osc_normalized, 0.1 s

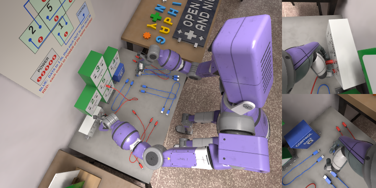R 521 -252 66, 24 70 -67, 29 -71 -64, 12, tips 17 28 106, 17 66 108, 7 44 74, -10 40 66. L 689 80 34, 41 -63 -66, -12 -75 65, 12, tips 17 -28 106, 17 -67 108, 7 -43 73, -10 -41 63. Base. Camera 391 268 1094, 7 -35 -93, -98 -18 -1

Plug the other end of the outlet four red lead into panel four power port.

[0.000, 0.000, 0.000, 0.000, 0.000, 0.000, 0.75, 0.000, 0.000, 0.000, 0.000, 0.000, 0.000, 0.000, 0.000, 0.000, 0.000, 0.000, 0.000, -0.050, 0.035, 0.033, 0.007, -0.001, -0.029, 0.75, 0.000, 0.000, 0.000, 0.000, 0.000, 0.000, 0.000, -0.005, 0.007, 0.000, 0.005, 0.006, 0.000, 0.000, 0.000]
